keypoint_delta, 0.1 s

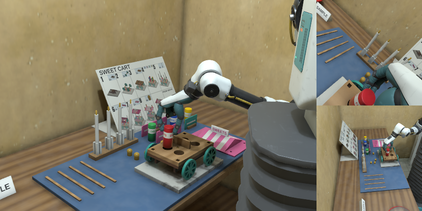R 50 450 1020, -7 100 -7, -90 -3 44, 26, tips 15 25 125, 24 66 125, 6 65 125, -10 43 56, -22 42 51. Base. Camera 617, 1 34 94, 100 -3 0

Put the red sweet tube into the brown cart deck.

R496501497492499510519501497t501509498i499495499m500497499r500500500l501499500 B500500500
